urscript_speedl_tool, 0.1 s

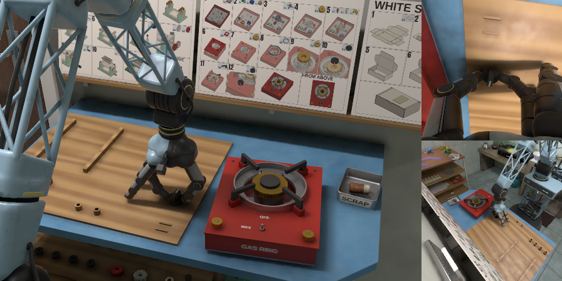R -87 825 1028, 0 100 -1, -96 0 27, 31, tips 0 -30 175, 30 107 171, 0 24 177, -30 107 170. Camera 857, 0 55 84, 100 0 0

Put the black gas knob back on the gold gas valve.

speedl(in_tool([-0.005, -0.002, -0.172, 0.06, 0.00, 0.01]), a=5)
rq_move(228)
set_thumb([0.000, 0.000, 0.000])
set_index([0.000, 0.010, -0.006])
set_middle([0.000, 0.000, 0.000])
set_ring([0.000, -0.030, 0.006])
